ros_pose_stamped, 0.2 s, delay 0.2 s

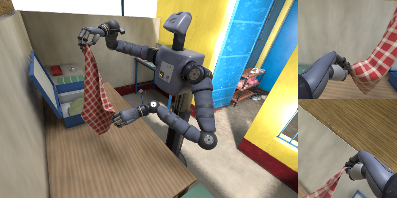R 573 -100 628, 58 23 -78, 72 29 63, 0, tips 12 50 120, 20 54 126, 4 54 126, -12 47 122, -28 49 110. L 510 85 289, 52 -57 -64, -85 -36 -38, 0, tips 16 -47 121, 22 -56 125, 4 -53 124, -13 -50 121, -28 -52 109. Base. Camera 714 687 806, -49 -70 -52, -84 53 7
right_pose: {position: {x: 0.5730, y: -0.1001, z: 0.6277}, orientation: {x: 0.530, y: 0.781, z: 0.274, w: 0.186}}
right_gripper: {position: 0.0000}
right_thumb: {thumb_x: 0.0124, thumb_y: 0.0500, thumb_z: 0.1197}
right_index: {index_x: 0.0204, index_y: 0.0536, index_z: 0.1257}
right_middle: {middle_x: 0.0036, middle_y: 0.0543, middle_z: 0.1256}
right_ring: {ring_x: -0.0125, ring_y: 0.0470, ring_z: 0.1216}
right_little: {little_x: -0.0276, little_y: 0.0490, little_z: 0.1095}
left_pose: {position: {x: 0.5098, y: 0.0846, z: 0.2886}, orientation: {x: 0.710, y: -0.560, z: 0.422, w: 0.066}}
left_gripper: {position: 0.0000}
left_thumb: {thumb_x: 0.0163, thumb_y: -0.0472, thumb_z: 0.1215}
left_index: {index_x: 0.0223, index_y: -0.0555, index_z: 0.1252}
left_middle: {middle_x: 0.0039, middle_y: -0.0530, middle_z: 0.1243}
left_ring: {ring_x: -0.0129, ring_y: -0.0502, ring_z: 0.1213}
left_little: {little_x: -0.0280, little_y: -0.0515, little_z: 0.1093}
base: {forward: 0.0000, left: 0.0000, turn_left: 0.000}

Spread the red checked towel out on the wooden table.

right_pose: {position: {x: 0.5793, y: -0.1186, z: 0.6166}, orientation: {x: 0.543, y: 0.773, z: 0.267, w: 0.189}}
right_thumb: {thumb_x: 0.0188, thumb_y: 0.0688, thumb_z: 0.1092}
right_index: {index_x: 0.0196, index_y: 0.0352, index_z: 0.1176}
right_middle: {middle_x: 0.0047, middle_y: 0.0442, middle_z: 0.1207}
right_ring: {ring_x: -0.0125, ring_y: 0.0469, ring_z: 0.1216}
right_little: {little_x: -0.0275, little_y: 0.0490, little_z: 0.1095}
left_pose: {position: {x: 0.5148, y: 0.1361, z: 0.3216}, orientation: {x: 0.701, y: -0.602, z: 0.383, w: 0.005}}
left_thumb: {thumb_x: 0.0190, thumb_y: -0.0695, thumb_z: 0.1094}
left_index: {index_x: 0.0199, index_y: -0.0386, index_z: 0.1178}
left_middle: {middle_x: 0.0045, middle_y: -0.0462, middle_z: 0.1210}
left_ring: {ring_x: -0.0129, ring_y: -0.0492, ring_z: 0.1213}
left_little: {little_x: -0.0279, little_y: -0.0515, little_z: 0.1093}
